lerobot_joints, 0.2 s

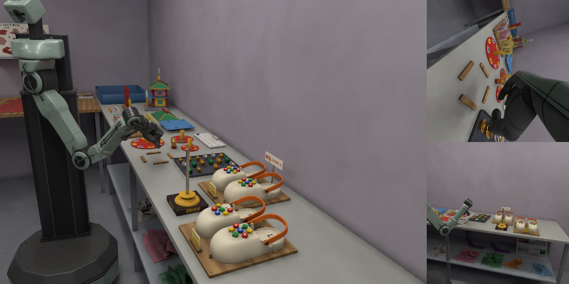R joints -59 24 115 56 -109 -95, 195 532 101, 3 64 -77, -100 8 3, 13, tips 22 34 129, 23 79 131, 8 52 90, -13 49 80. Torso joints 494. Base. Camera 1758 321 667, -90 28 -33, 29 96 4
{"j1.pos": -59.1, "j2.pos": 24.4, "j3.pos": 114.7, "j4.pos": 55.9, "j5.pos": -109.4, "j6.pos": -95.0, "grip.pos": 11, "thumb_x.pos": 22.4, "thumb_y.pos": 33.9, "thumb_z.pos": 128.9, "index_x.pos": 23.3, "index_y.pos": 79.3, "index_z.pos": 130.6, "middle_x.pos": 7.8, "middle_y.pos": 52.1, "middle_z.pos": 89.6, "ring_x.pos": -13.4, "ring_y.pos": 48.6, "ring_z.pos": 79.7, "t1.pos": 494.0, "forward.pos": 0.0, "left.pos": 0.0, "turn_left.pos": 0.0}

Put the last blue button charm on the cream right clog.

{"j1.pos": -59.0, "j2.pos": 24.4, "j3.pos": 114.5, "j4.pos": 56.1, "j5.pos": -109.4, "j6.pos": -95.1, "grip.pos": 11, "thumb_x.pos": 22.4, "thumb_y.pos": 33.9, "thumb_z.pos": 129.2, "index_x.pos": 23.1, "index_y.pos": 79.0, "index_z.pos": 130.0, "middle_x.pos": 7.8, "middle_y.pos": 52.1, "middle_z.pos": 89.8, "ring_x.pos": -13.4, "ring_y.pos": 48.3, "ring_z.pos": 80.4, "t1.pos": 494.0, "forward.pos": -28.9, "left.pos": -0.1, "turn_left.pos": 0.3}
